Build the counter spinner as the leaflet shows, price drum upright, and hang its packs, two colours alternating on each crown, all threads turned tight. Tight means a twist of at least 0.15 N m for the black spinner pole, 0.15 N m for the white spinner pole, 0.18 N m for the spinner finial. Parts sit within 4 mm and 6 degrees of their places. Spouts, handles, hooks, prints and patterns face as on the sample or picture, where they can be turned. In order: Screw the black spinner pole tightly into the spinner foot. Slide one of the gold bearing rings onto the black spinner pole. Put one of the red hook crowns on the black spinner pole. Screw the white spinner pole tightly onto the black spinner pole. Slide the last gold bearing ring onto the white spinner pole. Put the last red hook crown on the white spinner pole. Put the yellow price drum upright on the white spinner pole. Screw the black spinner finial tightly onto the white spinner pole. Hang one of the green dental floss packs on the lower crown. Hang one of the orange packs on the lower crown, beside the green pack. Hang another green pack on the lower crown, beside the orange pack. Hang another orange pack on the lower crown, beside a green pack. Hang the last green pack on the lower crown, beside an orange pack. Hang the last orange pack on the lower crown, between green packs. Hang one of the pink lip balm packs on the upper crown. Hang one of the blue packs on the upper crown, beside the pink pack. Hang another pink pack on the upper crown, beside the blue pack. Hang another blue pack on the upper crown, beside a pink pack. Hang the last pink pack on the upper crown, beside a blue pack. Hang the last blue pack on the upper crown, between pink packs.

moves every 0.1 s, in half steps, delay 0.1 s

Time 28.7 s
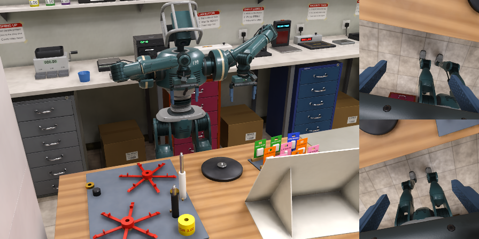C526 R497669642501600499402501478110e423625632 L571678663500600501402500479110e614604722

hold
B500499503
B501496511
B502492523
B502489535
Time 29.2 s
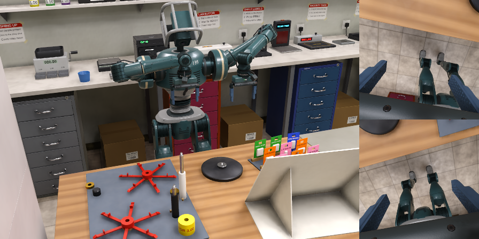C526 R498669641501600499403500476110e423625631 L572678664500600500403500477110e614604724

B503485546
B504482555
B505479562
B506478569
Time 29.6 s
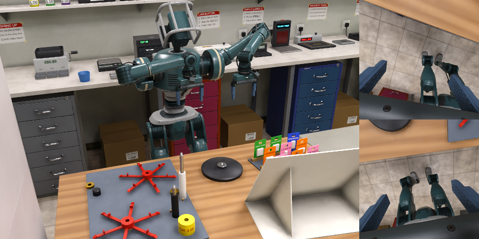C526 R505669640501600499407500462110e431625620 L574678674499600500407500463110e608604737

B506476574
B507475578
B507474579
B507474579
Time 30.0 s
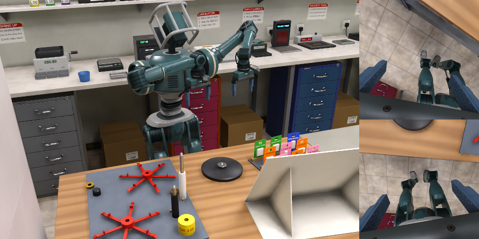C526 R515669640501600500418500443110e447625604 L575678688499600500418500443110e594604757

B506475577
B506477574
B505479567
B505480560
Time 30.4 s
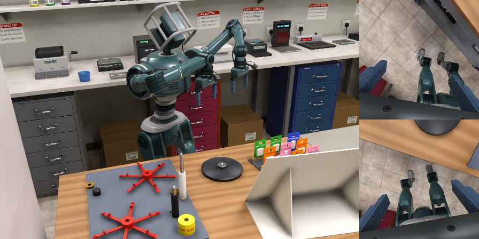C526 R525669642501600500433500426110e467625592 L573678702499600500432500426110e575604774

B504483552
B503486543
B502490532
B501493520
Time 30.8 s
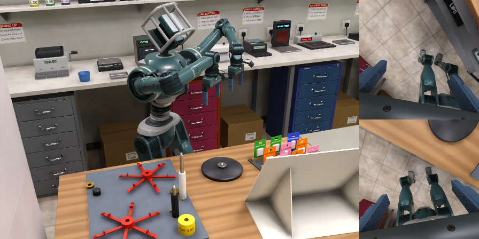C526 R531669644501600500445500417110e483625586 L569678711499600500444500417110e560604783

B501497508
hold
hold
hold
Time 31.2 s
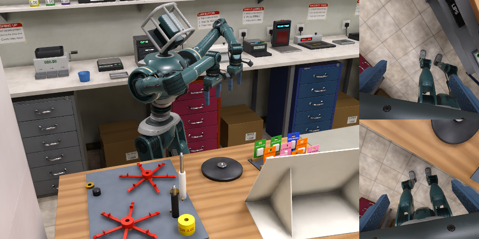C526 R532669645501600500447501415110e486625585 L569678713499600500446500416110e557604785

hold
hold
hold
R498502473500506502496
R494502443500514502490
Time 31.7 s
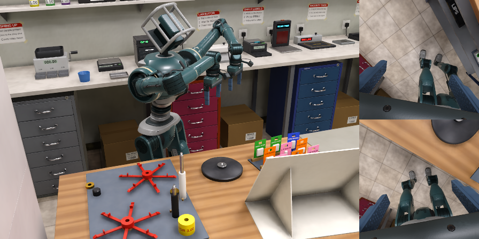C526 R532669644501600500447500415110e486625585 L569678713499600500446500416110e557604785

R492502414500522500500
R491504400500526500493
R490504396500526500500
R490504394500526500494
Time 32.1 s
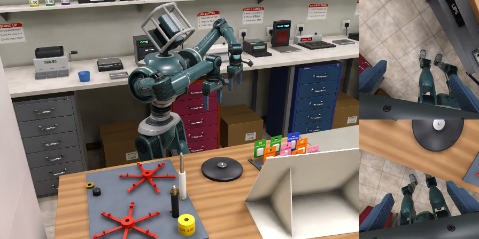C526 R530670626500600500433500426093e475628578 L569678713499600500446500416110e557604785

R486504395500526502500e436512477
R482504395500528502494e436510481
R478502394498528500500e441510486
R474504396498526500494e441514488
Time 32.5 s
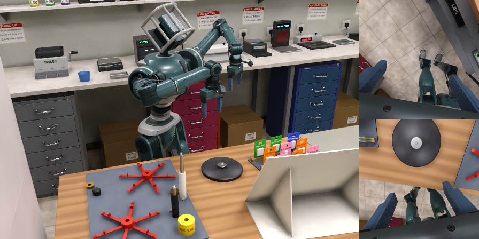C526 R527670603500600501420500441081e461632573 L569678713499600500446500416110e557604785

R471504399498526500500e447514491
R469504399498526500494e450514493
R467504399500526500500e454512496
R465504400500524500494e458508498
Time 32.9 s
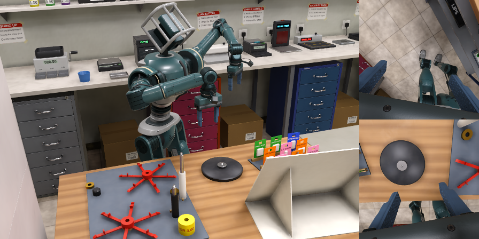C526 R521671581500600500410500457069e449635571 L569678713499600500446500416110e557604785

R463502398498526500500
R461502400498528502493
R457504401500528502500
R455506403500528500494
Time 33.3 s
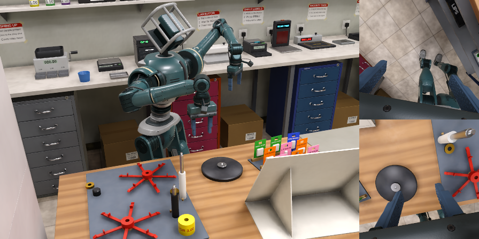C526 R514672562500600500404500473056e442637571 L569678713499600500446500416110e557604785

R452508405498528500500
R450512406498528500497
R450518408498530500500
R450522410498532500500
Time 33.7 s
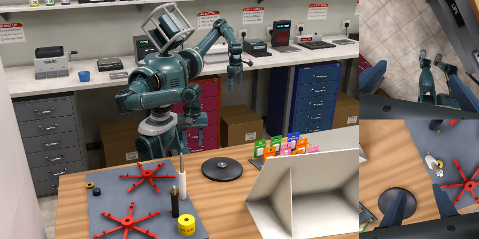C526 R502674539500600501400500497047e437639571 L569678713499600500446500416110e557604785

R447528412498532502500
R447534414500532502500
R449538418500532500500
R452538423498530500497
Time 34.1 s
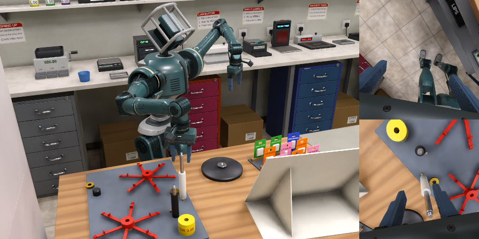C526 R491680520500600501402500521047e438641571 L569678713499600500446500416110e557604785

R467538445498520500497
R484538472498510500500
R495524489
hold
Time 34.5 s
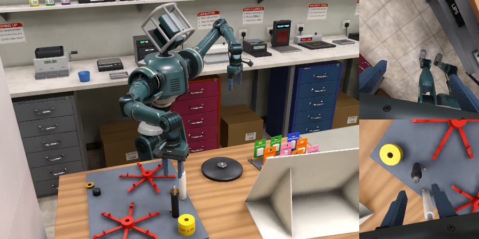C526 R485688510500600501406500533044e441643570 L569678713499600500446500416110e557604785

hold
hold
hold
R505524495
R507550491e512508500
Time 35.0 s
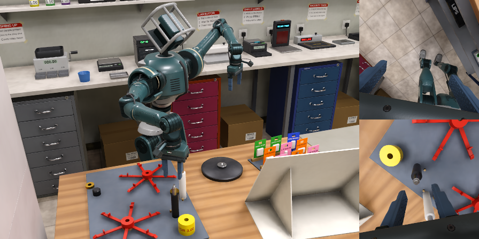C526 R485689510500600500406500533044e440643570 L569678713499600500446500416110e557604785

R505572493
R503580496
R498582500
R498576500
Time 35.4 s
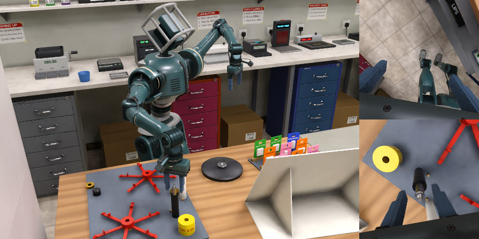C526 R486705508500600500406500533044e442647570 L569678713499600500446500416110e557604785

R500556500
R500538500
R500518500
hold
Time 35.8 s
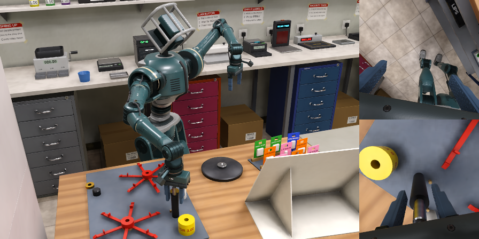C526 R486716508500600500406500533044e443651570 L569678713499600500446500416110e557604785

hold
R502500500500500502460
R500500500500500502460
R500500500500500500460
hold
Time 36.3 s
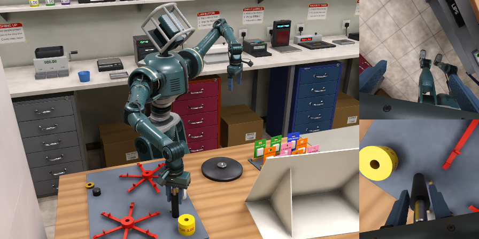C526 R486716508500600500406500533031e444652570 L569678713499600500446500416110e557604785

hold
hold
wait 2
R502474502
R505450507500498500500
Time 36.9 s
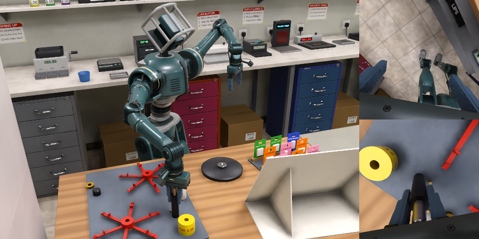C526 R486716509500600500406500533027e444652570 L569678713499600500446500416110e557604785

R519436527500492500500
R534434549500484500500
R544434563500480500500
R547436567500480500500
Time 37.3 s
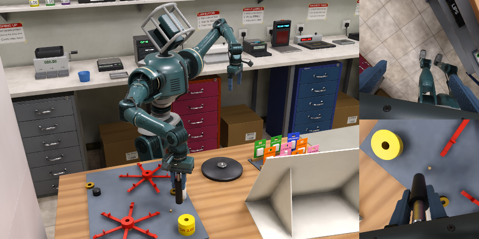C526 R491702516500600500403500526027e439647570 L569678713499600500446500416110e557604785

R549440569502478500500
R551444572502476500500
R554456576502476498500
R556470580502474500500
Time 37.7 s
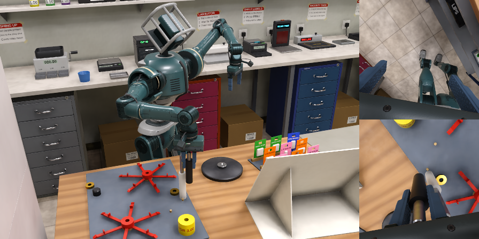C526 R500691529500600500401500511027e437644570 L569678713499600500446500416110e557604785

R557484584500472500500e518490498
R561496587500472500500e522492499
R561504587502472500500e528492500
R559510585502472500500
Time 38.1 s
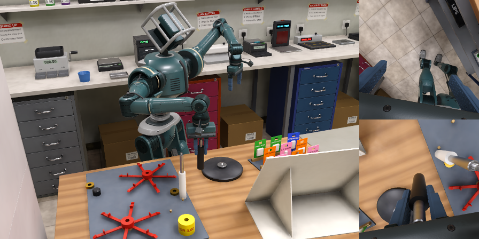C526 R514687549500600499401500489027e441642570 L569678713499600500446500416110e557604785

R559508583500472498500
R559508585500472498500
R559508587502472500500
R559510585502474500500
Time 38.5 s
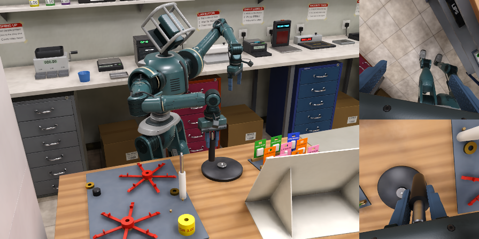C526 R526689567500600500405500468027e450642570 L569678713499600500446500416110e557604785

R557508582500474500500
R552510578500476500500
R537520555500482500500
R521528527500490498500
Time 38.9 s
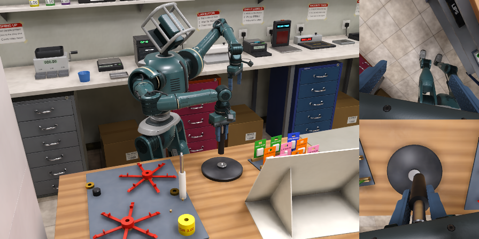C526 R538691585499600500413499451027e462642572 L569678713499600500446500416110e557604785

R507520509
hold
hold
hold
R499524504e502502500
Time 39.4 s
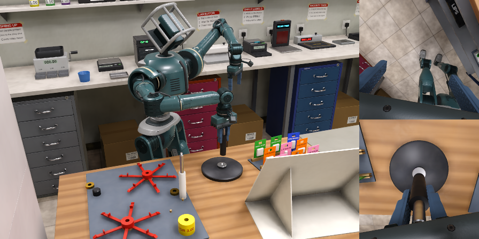C526 R539695587500600500414500449027e465644572 L569678713499600500446500416110e557604785

R497550508
R497558508
R497550504
R497538504
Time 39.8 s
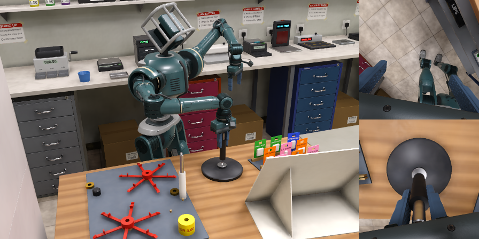C526 R539703588500600500414500449027e465646572 L569678713499600500446500416110e557604785

R498526502
R500512500
R502508500500500502500
hold
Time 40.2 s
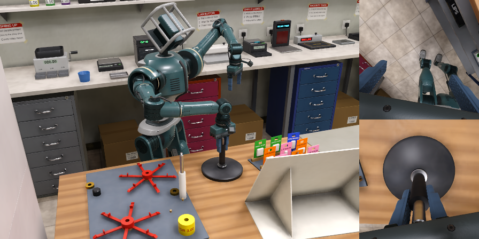C526 R539708588501600500414501449027e465648572 L569678713499600500446500416110e557604785

hold
R502508498500534502500
R502508498500570502500
R502508500500596502500
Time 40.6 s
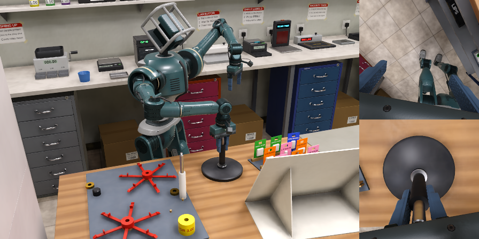C526 R539708588501600500407501464027e465648572 L569678713499600500446500416110e557604785

R502508500500606502500e504498499
R502508500500610502500e504496501
R502508500500612502500
R502508498500614502500
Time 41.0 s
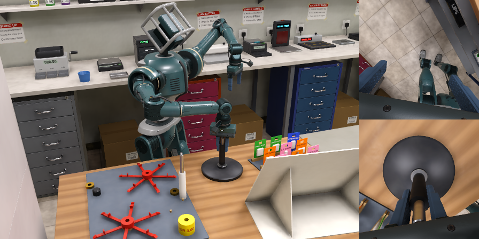C526 R539708588501600500408501539027e465648572 L569678713499600500446500416110e557604785

R502508500500614502500
R502508500498614502500
R500508500498614502500
R500508500500614502500e504498499
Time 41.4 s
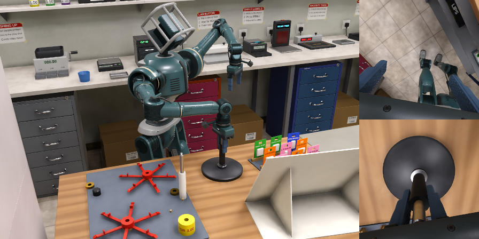C526 R539708588501600500466500594027e465648572 L569678713499600500446500416110e557604785

R500508500500614502500e504496501
R500508500498612502500
R500508500500614502500
R502508500500614502500
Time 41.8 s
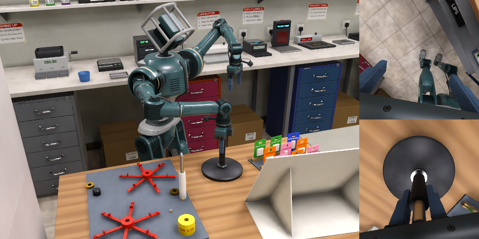C526 R539708588501600500546499589027e465648572 L569678713499600500446500416110e557604785

R500506500498614502500
R500506500500612502500
R500506500500612502500e506496499
R502506500500612502500
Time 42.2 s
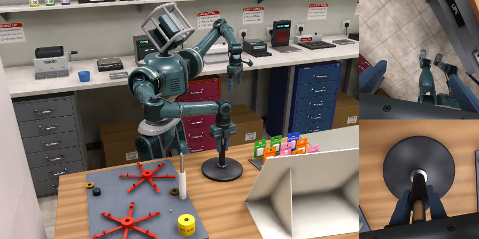C526 R539708588501600500597499526027e465649572 L569678713499600500446500416110e557604785

R502506500500614502500
R502506500500614502500
R502506500500612502500
R502506500500600502500
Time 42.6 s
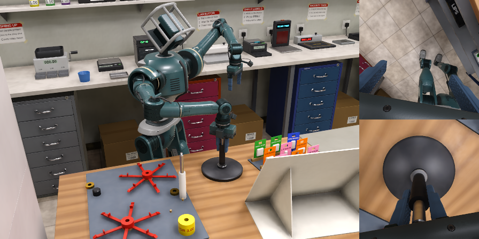C526 R539708588501600500584499446027e465648572 L569678713499600500446500416110e557604785

R502506500500586502500
R502506500500552502500e506496501
hold
hold
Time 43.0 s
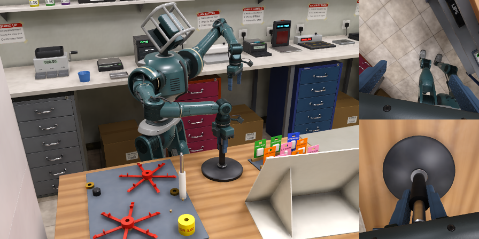C526 R539708588501600500548499412027e465648572 L569678713499600500446500416110e557604785

hold
R502506500500500502510
R502506500500500502508
hold
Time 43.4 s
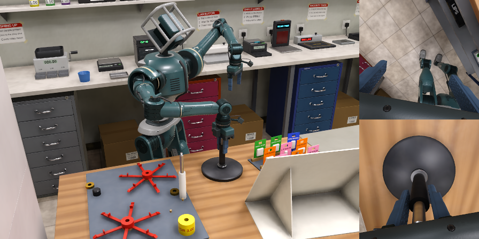C526 R539709588501600500548500412036e465648572 L569678713499600500446500416110e557604785

hold
hold
R500496500
R502496500500476500500
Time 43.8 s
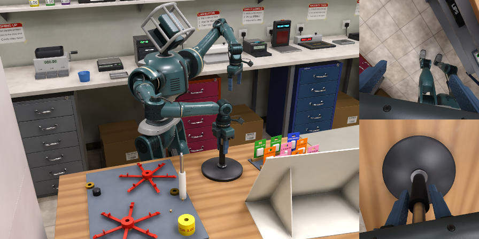C526 R539709588500600500548500412035e465648572 L569678713499600500446500416110e557604785

R500498502502432500500
R500500500502400500500
R500500500502390500500
R500500500500386500500
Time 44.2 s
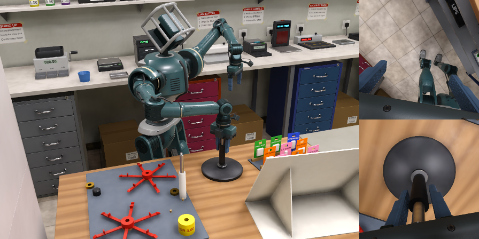C526 R539708588500600500585500448035e465648572 L569678713499600500446500416110e557604785

R500500500500386500500e500496498
R500500500500386500500
R500500500502386500500
R500500500502386500500
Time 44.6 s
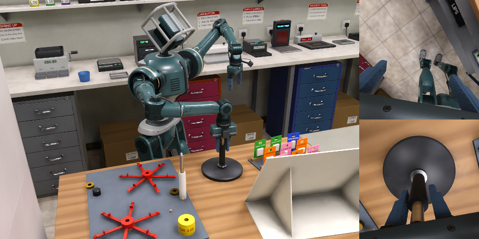C526 R539708588500600500596500529035e465648572 L569678713499600500446500416110e557604785

R500500500502388500500
R500500500500386500500e500496498
R500500500500386500500
R500500500502386500500
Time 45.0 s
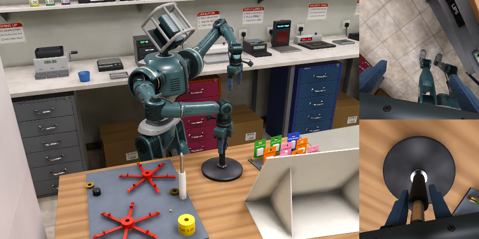C526 R539708588500600500542500591035e465648572 L569678713499600500446500416110e557604785

R500502500502388500500
R500500500502388500500
R500500500502386500500e498496498
R500500500502386500500
